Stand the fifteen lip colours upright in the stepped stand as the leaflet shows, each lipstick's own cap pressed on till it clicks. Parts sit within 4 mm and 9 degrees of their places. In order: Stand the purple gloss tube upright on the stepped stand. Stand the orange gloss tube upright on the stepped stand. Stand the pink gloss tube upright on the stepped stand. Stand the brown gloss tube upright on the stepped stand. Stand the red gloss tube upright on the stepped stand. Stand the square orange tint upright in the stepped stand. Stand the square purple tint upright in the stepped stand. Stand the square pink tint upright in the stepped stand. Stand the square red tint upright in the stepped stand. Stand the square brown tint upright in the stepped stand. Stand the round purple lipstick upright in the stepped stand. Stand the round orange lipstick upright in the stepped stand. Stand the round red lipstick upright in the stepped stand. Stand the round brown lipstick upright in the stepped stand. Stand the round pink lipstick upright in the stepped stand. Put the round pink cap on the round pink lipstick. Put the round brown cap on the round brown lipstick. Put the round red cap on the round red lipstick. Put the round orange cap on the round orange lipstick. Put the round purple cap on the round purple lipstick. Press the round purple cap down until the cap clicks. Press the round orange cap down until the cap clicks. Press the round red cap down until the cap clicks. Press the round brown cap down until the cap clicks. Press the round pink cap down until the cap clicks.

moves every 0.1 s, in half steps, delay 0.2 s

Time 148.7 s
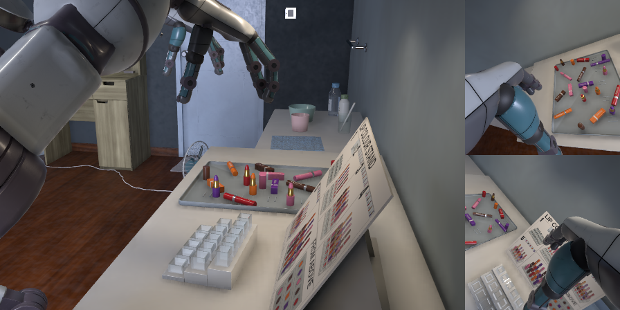C517 R497534447500600500597500525119t521486652i530630654m506630655e440535344 L473539566499600500403499475119t522514652i530370654m506370654e387526649

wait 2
R500502500 L500502500
Re495494497 Le496494501
hold
Re492486494 Le492490502
Re490486495 Le492488502
Re489482493 L502500499e492482500
Re488482493 Le492486502
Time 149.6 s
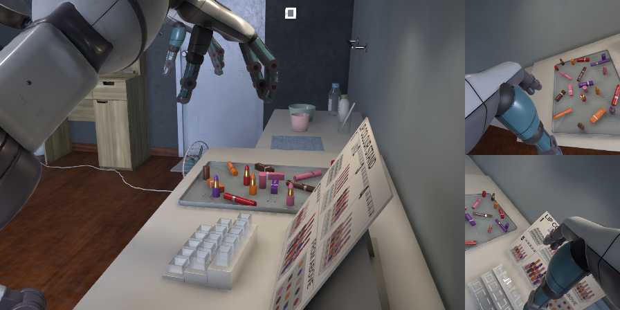C517 R497535447500600500597500525119t521486652i530630654m506630655e438532343 L473539566499600500403499475119t522514652i530370654m506370654e386524649

R500502500e488480493 Le490484503
Re485476492 Le489480503
Re485474492 Le489478503
Re484472490 Le489480503
Re484472490 Le489476503
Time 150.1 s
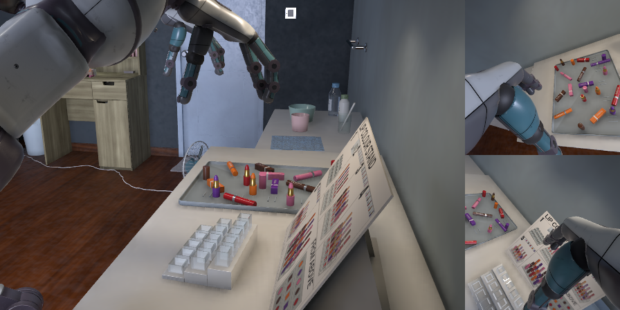C517 R497535447500600500597500525119t521486652i530630654m506630655e435527341 L473539566499600500403499475119t522514652i530370654m506370654e384519649

Re485472492 Le488474502
R500502500e488474493 Le490478503
Re488472493 Le490478503
R502500499e485468492 Le489474503
Re485466492 L501502502e488472502
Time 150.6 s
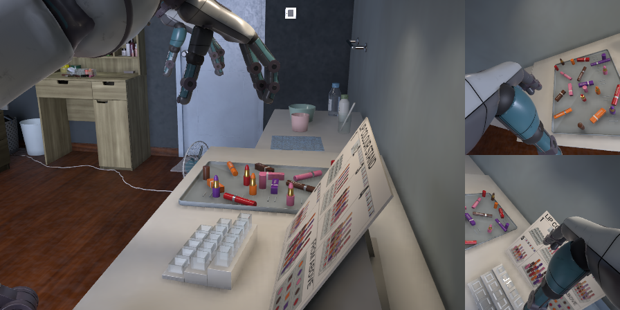C517 R497535447500600500597501525119t521486652i530630654m506630655e432519339 L473539566499600500403499475119t522514652i530370654m506370654e381513650

Re488472493 Le492476502
Re488472495 Le492476502
Re488472495 Le492474500
Re488468495 Le492474500
Re489470497 Le492478500
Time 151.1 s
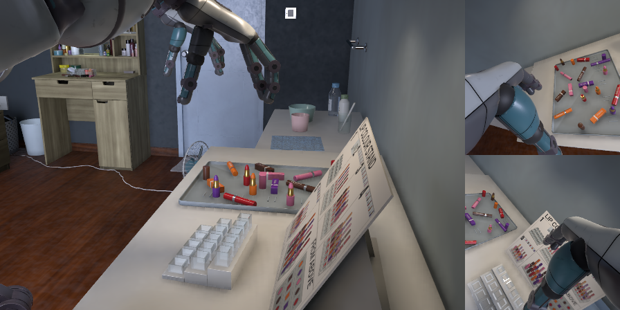C517 R497535447500600500597500525119t521486652i530630654m506630655e428512337 L473539566499600500403499475119t522514652i530370654m506370654e378506650

Re488468495 L500500500e492474500
Re488466495 Le493472498
Re489466497 Le491470498
Re489462497 Le489468499
Re489460497 Le491464497
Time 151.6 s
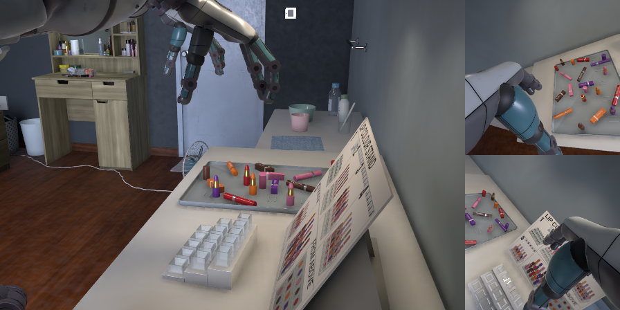C517 R497535447500600500597500525119t521486652i530630654m506630655e426503336 L473539566499600500403499475119t522514652i530370654m506370654e376499650

R500500500e491464497 L500500500e489470499
Re493472498 Le491476498
Re494476500 Le493478498
R500496500e496478499 L500496500e495480497
Re496482499 Le496484499
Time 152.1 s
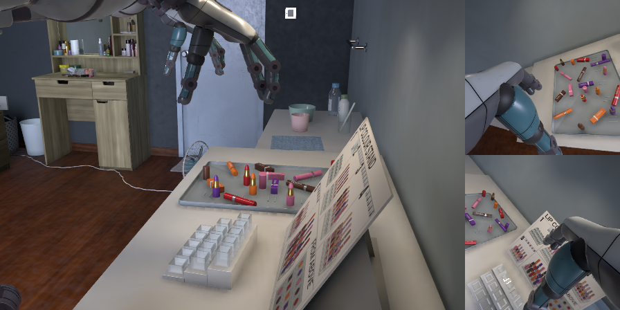C517 R497535447499600500597501525119t521486652i530630654m506630655e423495335 L473540566499600500403499475119t522514652i530370654m506370654e374491649

Re498488499 Le496490499
Re498490501 Le496490499
hold
hold
hold
